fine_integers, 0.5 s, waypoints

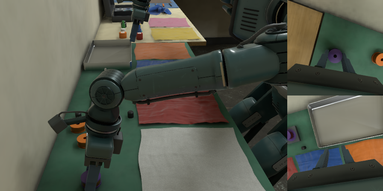R 477 -280 113, 25 0 -97, 1 -100 0, 40. L 573 452 17, 25 2 -97, 9 -100 0, 40. Base. Camera 476 939 449, -3 -89 -45, -100 4 -1
47704,-27951,11271,-31120,-92,-4029,4001,57301,45249,1730,-31024,-1388,-3941,3978,0,0,0

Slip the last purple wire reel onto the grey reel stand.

47715,-27951,11282,-31118,-92,-4032,4001,57399,43275,6972,-31035,-1405,-3948,2996,-19,7,0
